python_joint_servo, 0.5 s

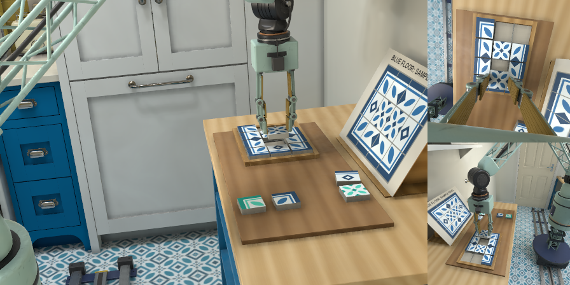R joints -42 51 79 -1 51 -46, 716 607 101, -1 -2 -100, 100 -3 -1, 57. Torso joints 153. Camera 420 -867 667, 7 92 -38, 99 -11 -8
arm.servo_j([-0.727, 0.887, 1.382, -0.011, 0.890, -0.810])
arm.gripper.move(0.057)
torso.move(0.153)

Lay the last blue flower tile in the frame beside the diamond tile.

arm.servo_j([-0.748, 0.920, 1.349, 0.003, 0.871, -0.818])
arm.gripper.move(0.053)
